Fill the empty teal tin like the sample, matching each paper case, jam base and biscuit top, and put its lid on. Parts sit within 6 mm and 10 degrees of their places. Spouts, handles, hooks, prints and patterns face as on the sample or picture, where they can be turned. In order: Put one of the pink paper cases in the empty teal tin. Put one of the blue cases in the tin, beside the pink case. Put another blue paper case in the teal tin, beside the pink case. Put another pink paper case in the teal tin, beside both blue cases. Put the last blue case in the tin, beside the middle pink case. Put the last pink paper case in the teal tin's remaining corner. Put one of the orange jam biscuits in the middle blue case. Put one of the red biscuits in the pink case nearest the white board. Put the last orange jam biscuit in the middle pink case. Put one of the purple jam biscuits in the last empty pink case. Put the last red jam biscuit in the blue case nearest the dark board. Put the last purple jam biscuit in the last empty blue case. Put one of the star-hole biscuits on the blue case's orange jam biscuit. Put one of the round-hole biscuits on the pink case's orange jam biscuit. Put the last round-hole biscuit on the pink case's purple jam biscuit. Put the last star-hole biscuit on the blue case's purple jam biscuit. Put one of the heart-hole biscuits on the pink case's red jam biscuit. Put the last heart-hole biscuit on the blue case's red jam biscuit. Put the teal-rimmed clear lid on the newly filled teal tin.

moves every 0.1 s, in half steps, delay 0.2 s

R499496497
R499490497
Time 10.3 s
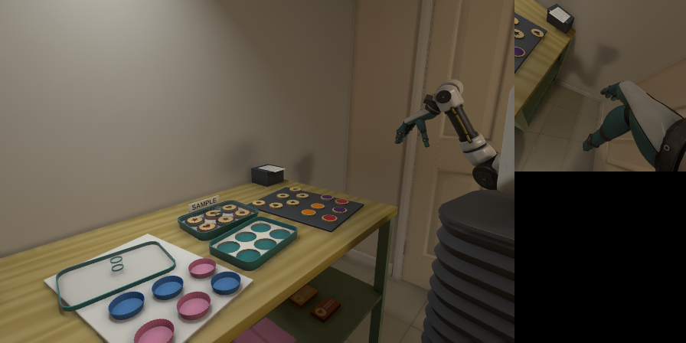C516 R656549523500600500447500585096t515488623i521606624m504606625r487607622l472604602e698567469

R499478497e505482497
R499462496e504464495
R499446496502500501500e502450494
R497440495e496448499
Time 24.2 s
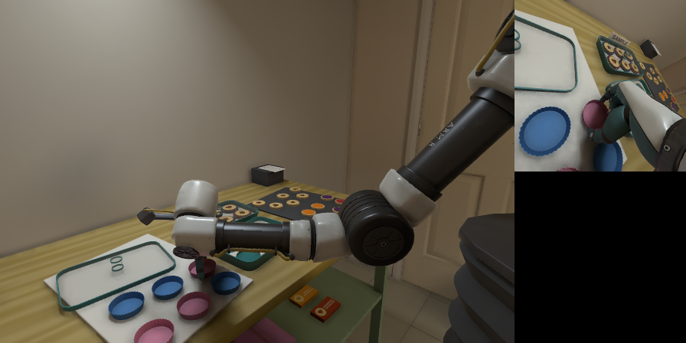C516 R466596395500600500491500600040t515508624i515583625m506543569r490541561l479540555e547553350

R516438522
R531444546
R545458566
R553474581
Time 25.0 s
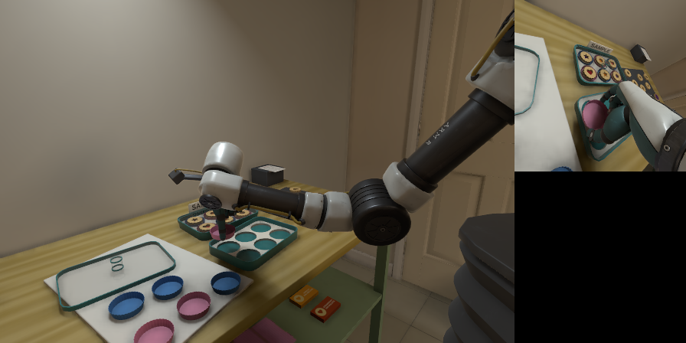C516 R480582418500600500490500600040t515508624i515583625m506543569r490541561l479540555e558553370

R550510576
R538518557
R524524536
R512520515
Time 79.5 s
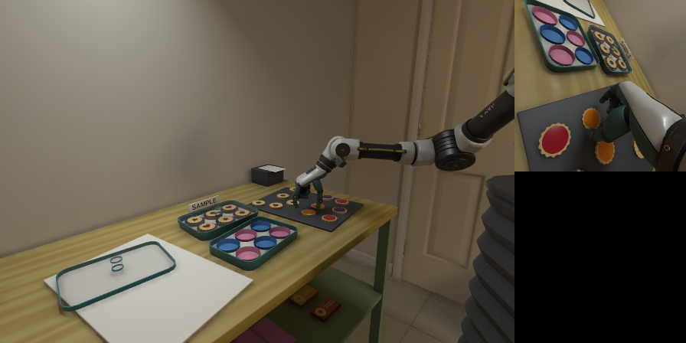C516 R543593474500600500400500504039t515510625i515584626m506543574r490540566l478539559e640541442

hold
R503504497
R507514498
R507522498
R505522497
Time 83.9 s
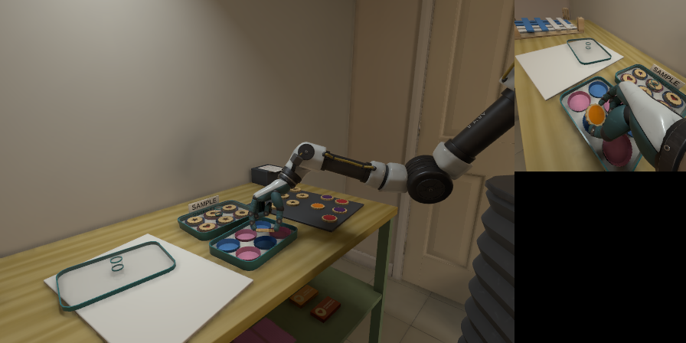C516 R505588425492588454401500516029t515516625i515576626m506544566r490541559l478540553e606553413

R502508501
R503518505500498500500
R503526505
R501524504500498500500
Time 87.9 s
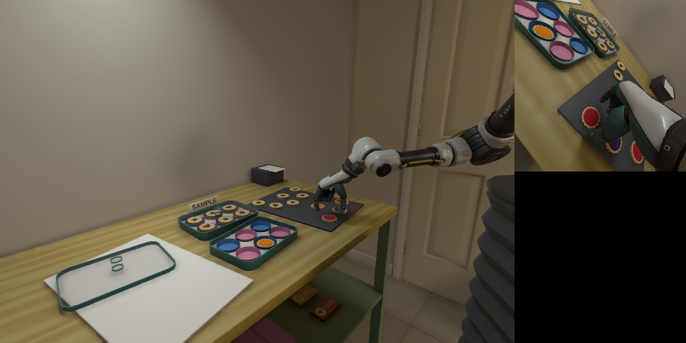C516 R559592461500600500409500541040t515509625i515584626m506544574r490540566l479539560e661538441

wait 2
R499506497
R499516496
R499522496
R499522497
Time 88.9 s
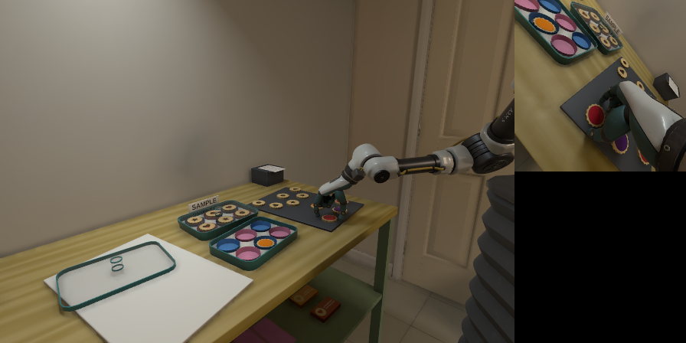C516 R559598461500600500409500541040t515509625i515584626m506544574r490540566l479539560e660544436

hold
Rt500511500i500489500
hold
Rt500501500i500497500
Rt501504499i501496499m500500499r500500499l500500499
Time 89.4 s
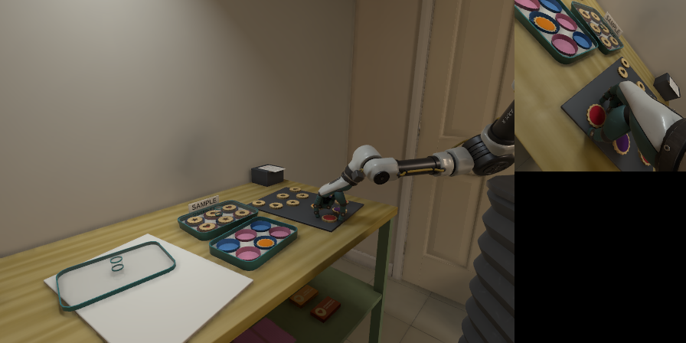C516 R559598461500600500409500541033t515513625i515580626m506544574r490540566l479539560e660544436

Rt501505499i501495499m500500497r500500497l500500497
Ri501494499
Rt500506500m500500497r500500497
Ri501494500m500500497r500500497l501501498
hold
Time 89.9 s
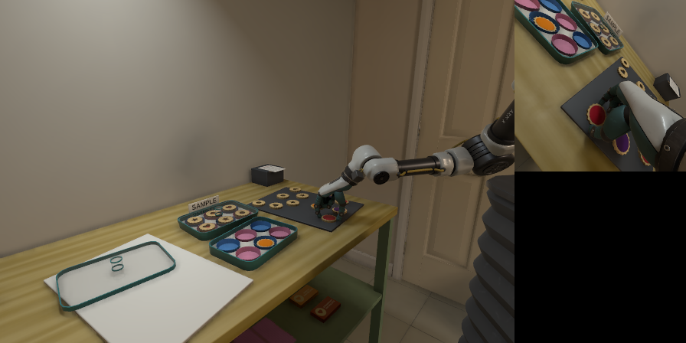C516 R559598461500600500409500541030t515516624i515577625m506544571r490540564l478539557e660544436

Rm500500497r500500497l500501498
hold
R501502498
Rt500506499m500500499r500501499l500500499
hold
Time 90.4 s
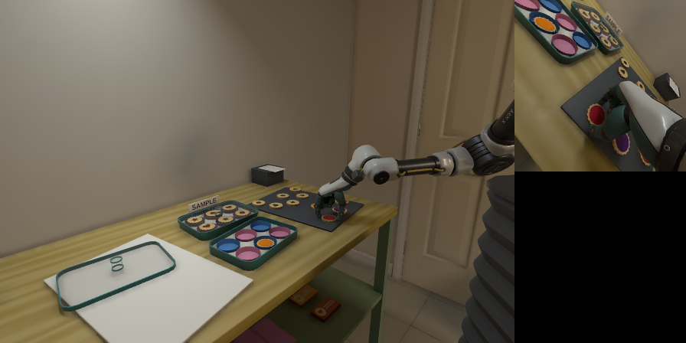C516 R559598461500600500409500541029t515516624i515577626m506544567r490541559l478541554e660544436

hold
R501482498
R497460497
R483434488497498501500
R467422474493496502500
R441432455488494504500
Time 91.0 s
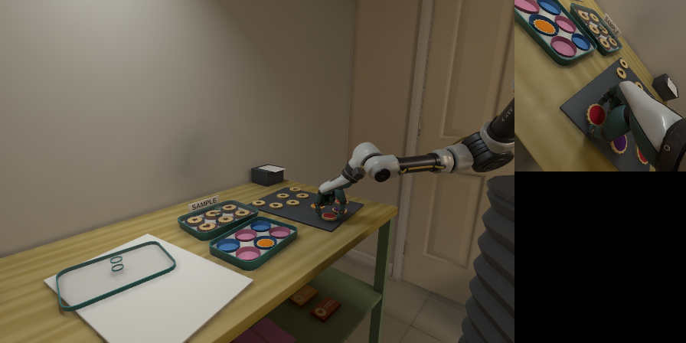C516 R559593461500600500409500541029t515516624i516577626m506544566r490541559l478541554e661539441

R421454440485490506500
R408476429483488507500
R404490427481488506500
R404498427481490506500
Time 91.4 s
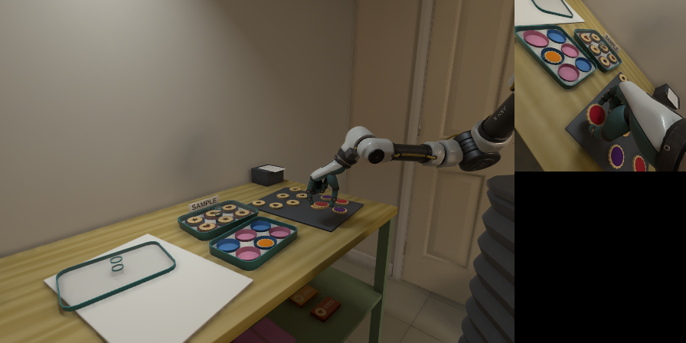C516 R546581451496600491407500536029t515516624i516577626m506544566r490541559l478541554e647549434

R406500428481490506500
R406498428481490506500t502506499i500494499m500500499
R406498428481488506500
R406498428481490506500
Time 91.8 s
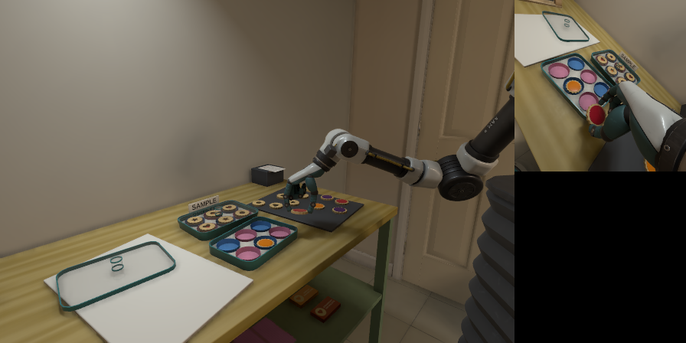C516 R526581436494597477404501529029t515516624i516577626m506544566r490541559l478541554e624558417

R408500429481490506500
R409504431481490506500
R414510435482490504500
R433522448486494504500
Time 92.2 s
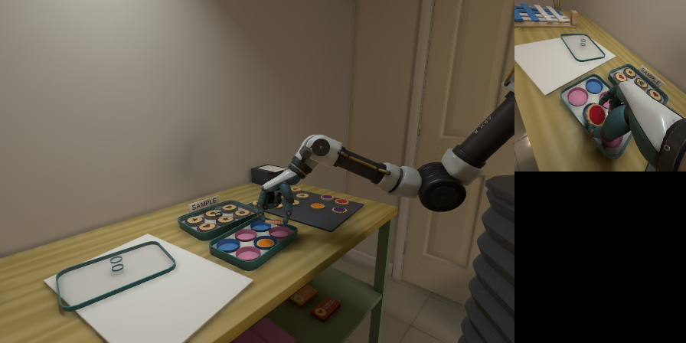C516 R506582421493593463402501521029t516516624i515577625m506544566r490541559l478541554e605555406

R457528464490496503500t499506500
R482524483
R497510495
R503502499
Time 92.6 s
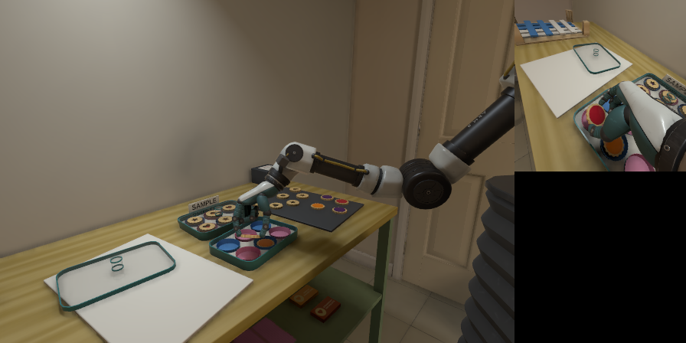C516 R493587411493588454401501516029t516516624i515577625m506544566r490541559l478541554e595551401

hold
hold
hold
R502506501500506500500
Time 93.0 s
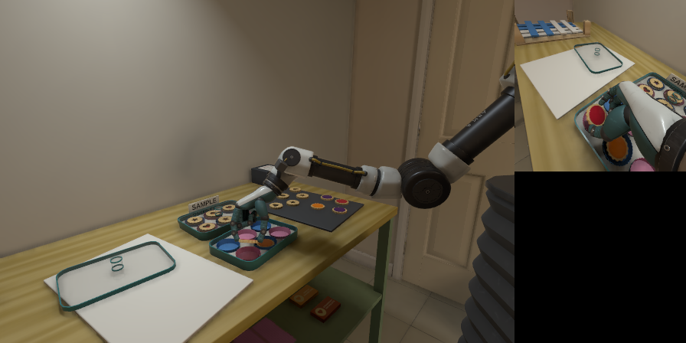C516 R493588411493588454401500516029t515516625i515577625m506544566r490541559l478541554e595551401

R503516503500510500500
R505526504500510500500
R504526501500508500500
R503520499502506501500
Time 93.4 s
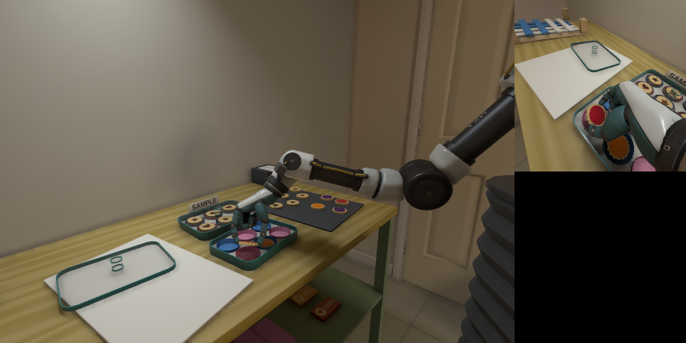C516 R493592412490588454402500521029t515516625i515577625m506544566r490541559l478541554e597552400

R501512498
hold
hold
hold
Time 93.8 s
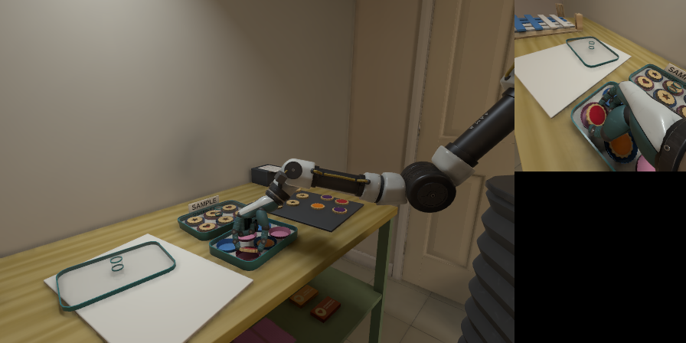C516 R494595412489589455403500524029t515516625i515577625m506544566r490541559l478541554e597553399

hold
Rt501505500i500496500
Rt500502500i500499500
Rt500499500i500501500
Rt500496500i500503500
Rt500494500i500505500
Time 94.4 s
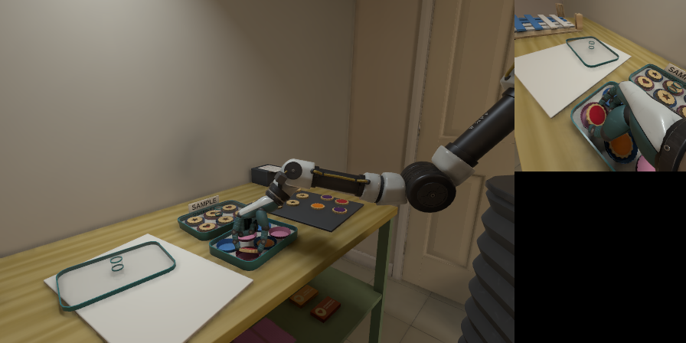C516 R493595412489589455403500524030t515516625i515577626m506544566r490541559l478541554e597553399

Rt500494500i500506500m500500504r500500502l500499502
Rt500497500m500500506r500499505l500499504
Rm500500506
R503494499m500500505r500499504l501499504
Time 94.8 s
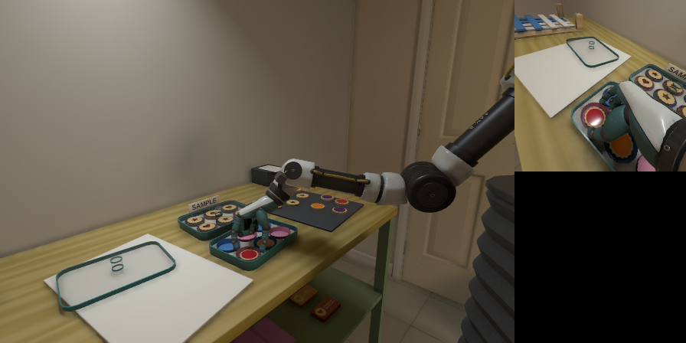C516 R493595412489589455403500524039t515510625i515583626m506544568r490541560l478540555e597553399

R503480499l501500502
R504462501r500500502
R513448513502502501500l500500501
R526446528504506499500
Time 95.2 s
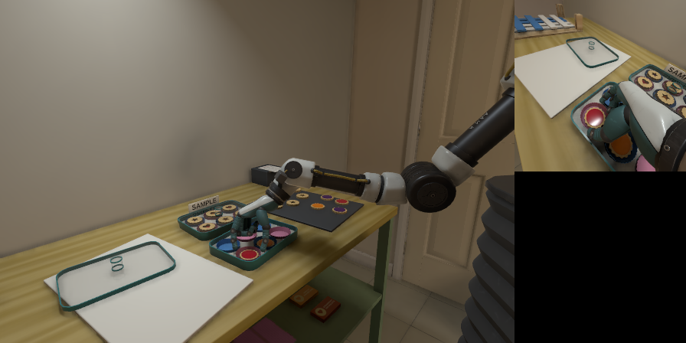C516 R493593412489589455403500524040t515509625i515584625m506544574r490540565l479539559e597553399

R548456552510510497500
R563470570512512496500
R570484581515512494500
R572492581515514494500
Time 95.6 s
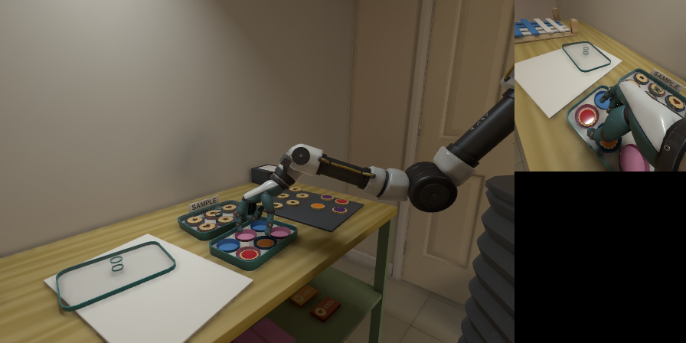C516 R500584420488591460404500529040t515509625i515584625m506544574r490540566l479539560e605555406

R572494581515514494500
R570496581515514494500
R569496583515514492500
R571496583515516492500
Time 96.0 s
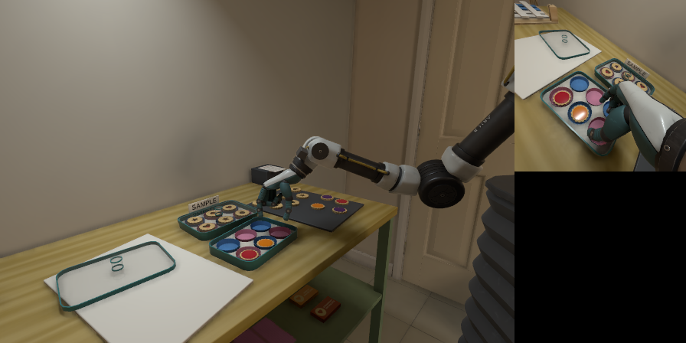C516 R515583438488595471408500538040t515509625i515584625m506544574r490540566l479539560e618556417

R570496581515514492500
R570496581515514492500
R567496582513514492500
R569496583513516492500
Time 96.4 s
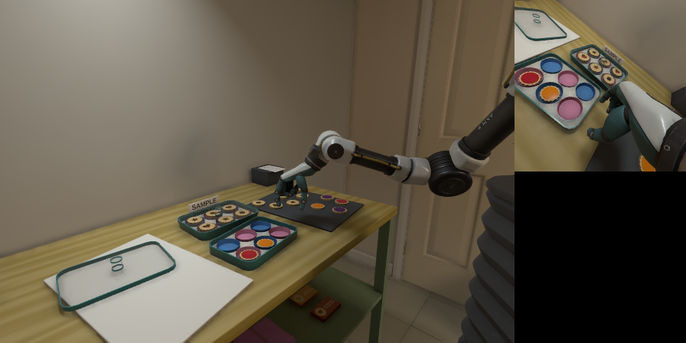C516 R529583456490598482412500548040t515509625i515584625m506544574r490540566l479539560e632551430

R569496583513514492500
R568500580514514490500
R566510579514514490500
R560524571511514491500
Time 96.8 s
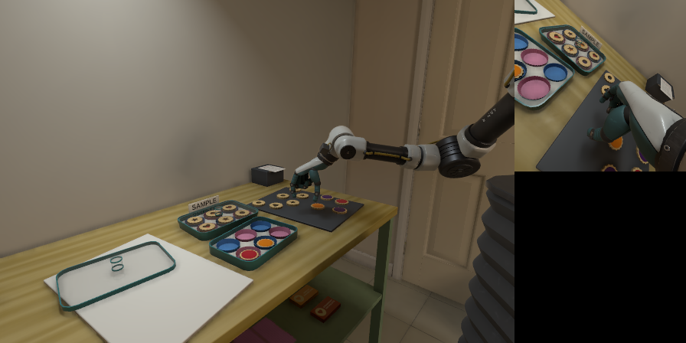C516 R544583474495600492417500557040t515509625i515584625m506544574r490540566l479539560e645541442

R544536551508510494500
R524540529506506496500
R509528510
R502512501
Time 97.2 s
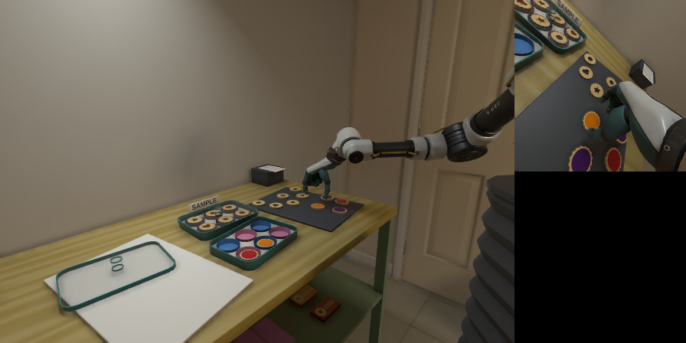C516 R554589488499600499422500563040t515509625i515584625m506544574r490540566l479539560e650538444

R501502498
hold
hold
R499506496
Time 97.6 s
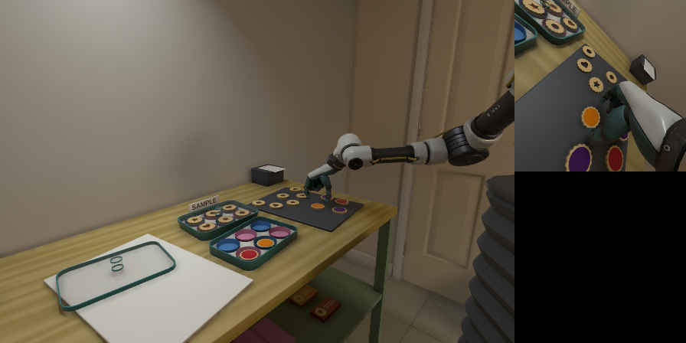C516 R555592488500600500423500564040t515509625i515584625m506544574r490540566l479539560e650539443

R499516496
R499524496
R499522497
R499518497
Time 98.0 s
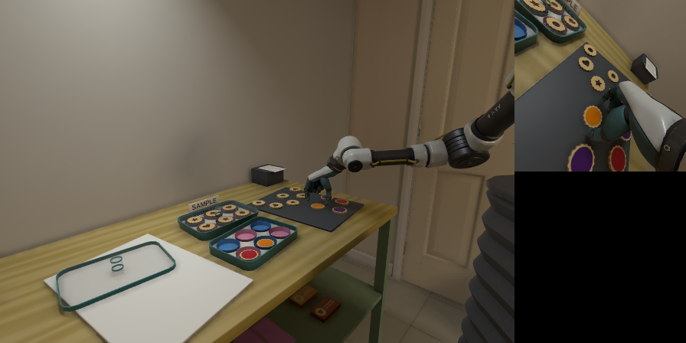C516 R555595488500600500423500564040t515509625i515584625m506544574r490540566l479539560e649541441

R501510498
R501504498
hold
hold
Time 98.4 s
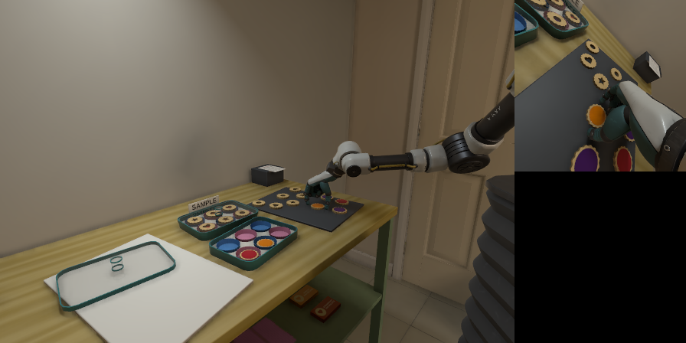C516 R555598488500600500423500564040t515509625i515584625m506544574r490540566l479539560e648543440

Rt500510500i500489500
hold
Rt500510500
Rt500498500i500499500
Rt500502499i501495499m500500499r500500499l500500499
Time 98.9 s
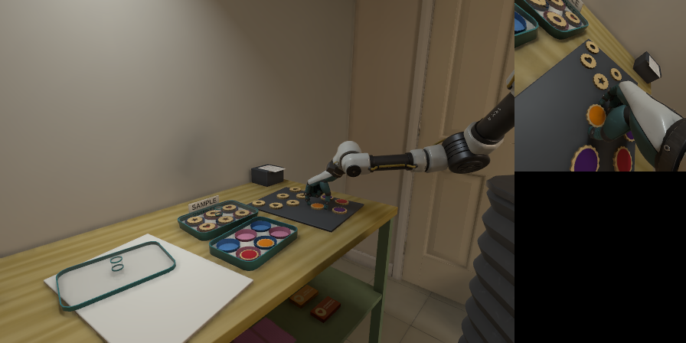C516 R555598488500600500423500564031t515515625i515577626m506544574r490540566l479539560e648543440

Rt500504499i501493499m500500497r500500497l501500497
R501502496t500506499i501493499
Rt500507499m500500497r500500497l501500497
Rm500500497r500500497l500500498
hold
Rm500500497r500501498l500501498
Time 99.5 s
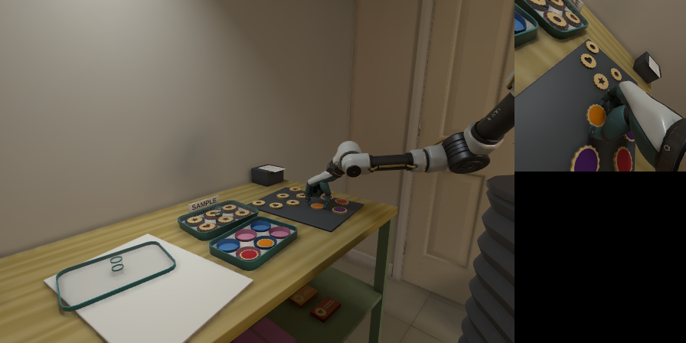C516 R555598488500600500423500564030t515515624i515576625m506544570r491540562l479539556e648543440

hold
hold
Rt501506500m500500499r499501498l500501499
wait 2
R501482498
R499460496
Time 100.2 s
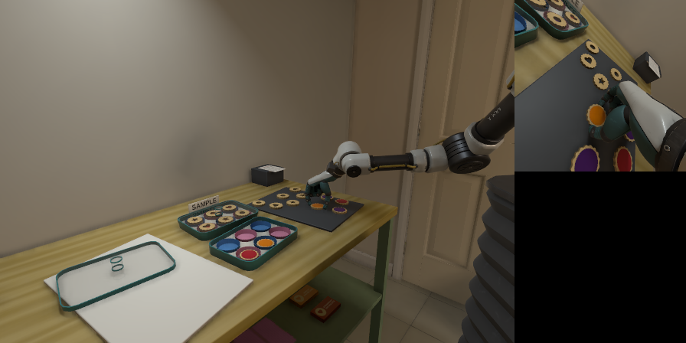C516 R555598488500600500423500564030t515515624i515576625m506544566r490541559l478541553e648543440

R486432487497502503500
R469420473494506504500
R445430452491514508500
R426454437488518511500
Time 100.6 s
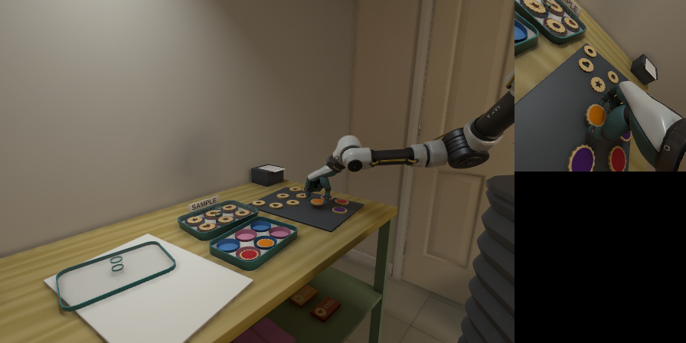C516 R553589487499600499424500565030t515515624i515576625m506544566r490541559l478541553e648538444

R411476426487520514500
R410490423487522514500
R410498423487522514500
R411498426489522515500
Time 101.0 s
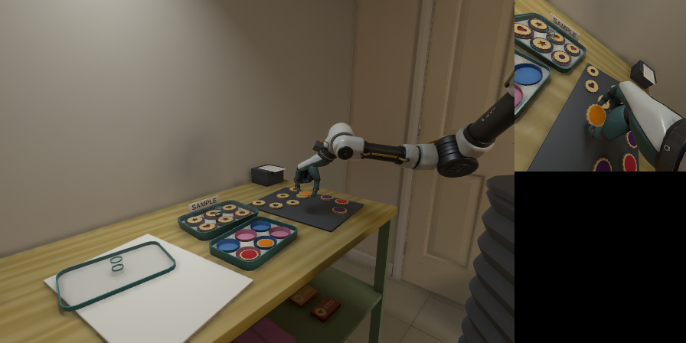C516 R537581474490599491433500574030t515515624i515576625m506544566r490541559l478541553e632550431

R412498424488522517500
R412498422490522518500
R414498422490522518500
R414500424492520518500
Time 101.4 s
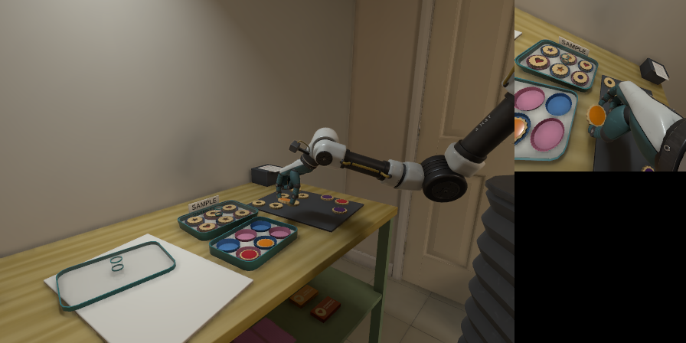C516 R518581458477596485445500584030t515515624i515576625m506544566r490541559l478541553e614557413

R416504425492520518500
R421510429492520518500
R439522443495516515500
R460530461497510509500
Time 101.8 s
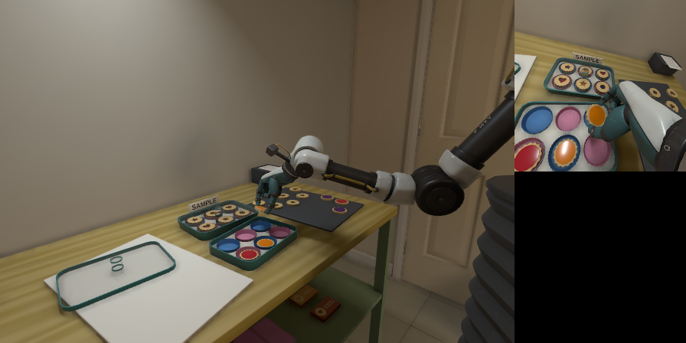C516 R500582442463591483458500591030t515515624i515576625m506544566r490541559l478541553e600556396

R483524482498506506500
R496510494
R503502499
hold
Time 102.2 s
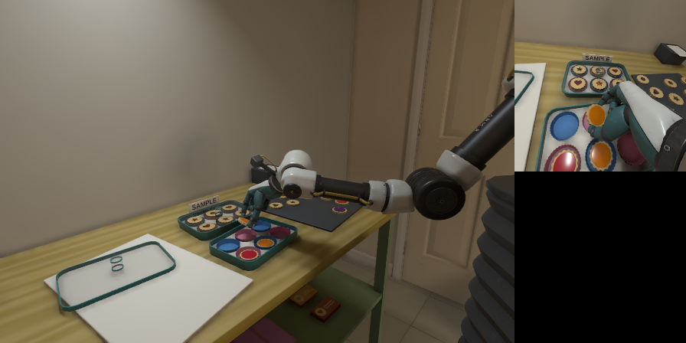C516 R492587436456588484465500594030t516515624i515576625m506544566r490541559l478541553e597555392

hold
R503508499
R504518501
R505526504
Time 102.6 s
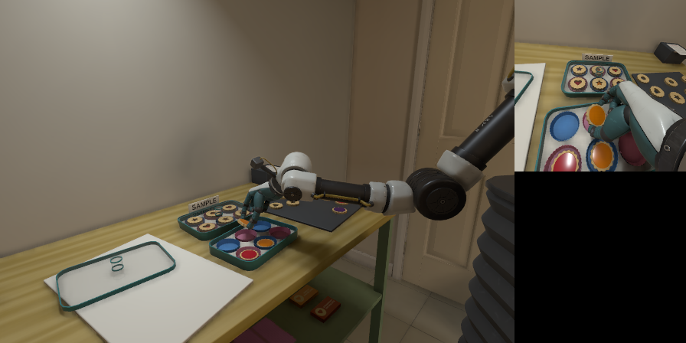C516 R492588436456588484465500594030t516515624i515576625m506544566r490541559l478541553e597555392

R503524503
R502520501
R503512499
hold
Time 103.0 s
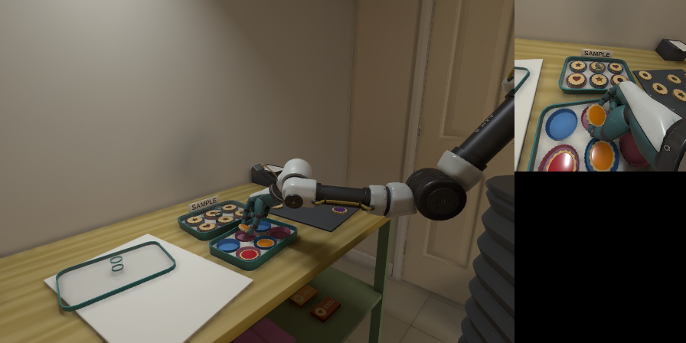C516 R492594437456588483465500594030t516515624i515576625m506544566r490541559l478541553e598555392

hold
R501496498
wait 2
R501496498501500498500t500503500i500497500
Rt499500500i500499500
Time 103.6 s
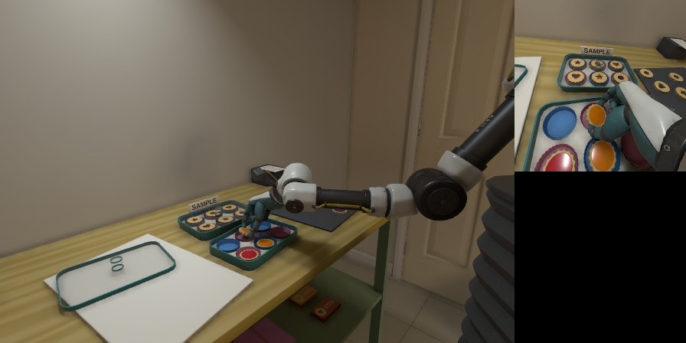C516 R492595437456588483465500594030t516515624i515576625m506544566r490541559l478541553e598555392

R501494496500500500500t500498500i500502500
Rt500496500i500504500
Rt500494500i500508500m500500502r500500502l500500501
Rt500496500m500500505r500498503l500499504
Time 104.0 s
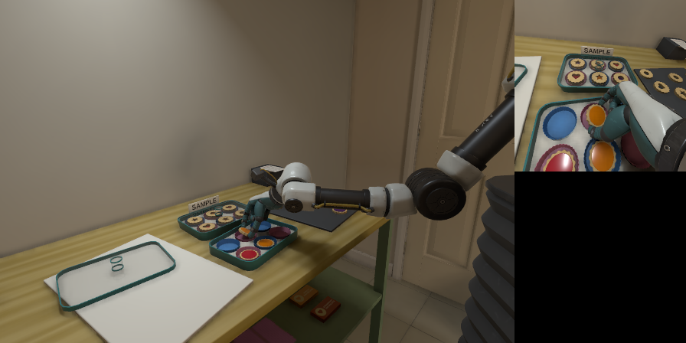C516 R492595437456588484465500594033t515513625i515578625m506544566r490541559l478541553e598555392

Ri500504500m500500506r500498503
Rm500500505r500498503l500500502
R503486499t500501500m500500503r500500502l500500502
R503470499r500500502
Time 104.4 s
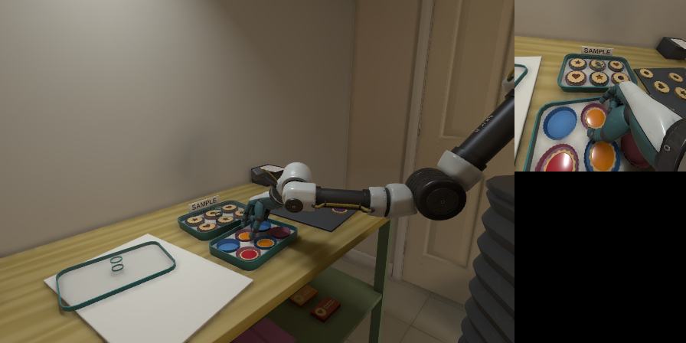C516 R492595436456588483465500594040t515509625i515584625m506544572r490539562l478540557e598555392

R511454504501500498500m500500501r500500502
R530444512501502496500r500500502
R555450525503502491500
R580464538504504487500r500501501l501499501
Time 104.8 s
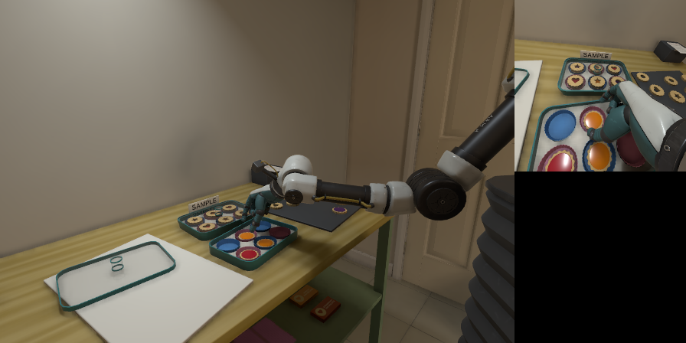C516 R495587438457589484465500594039t515510625i515584625m506544574r490539565l478540558e599555393

R594478547506504483500r500501501
R600488549506504483500
R600494549506504483500
R600496549506504483500
